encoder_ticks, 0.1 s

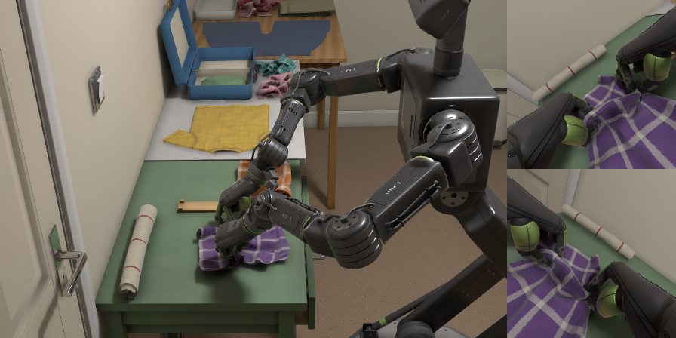R joints 73 24 -97 94 36 -55 82, 527 5 794, 0 18 -98, 98 17 3, 0, tips 11 43 121, 25 49 125, 6 65 122, -10 41 57, -22 41 52. L joints 70 44 -93 101 41 -48 69, 525 125 795, -1 -18 -98, -99 17 -2, 0, tips 23 -48 120, 28 -61 126, 7 -50 123, -10 -43 56, -22 -42 51. Torso joints 385. Base. Camera 398 1498 1828, 4 -87 -50, -100 -3 -3
2873,2319,943,3115,2456,1417,2978,0,11,43,121,25,49,125,6,65,122,-10,41,57,-22,41,52,2840,2550,990,3200,2510,1504,2830,0,23,-48,120,28,-61,126,7,-50,123,-10,-43,56,-22,-42,51,385,0,0,2048

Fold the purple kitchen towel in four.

2871,2319,941,3112,2457,1418,2976,0,20,76,102,15,27,114,5,55,118,-11,42,57,-21,41,51,2836,2548,988,3196,2509,1505,2830,0,21,-76,103,19,-36,115,4,-35,114,-10,-43,56,-21,-41,51,385,0,0,2048
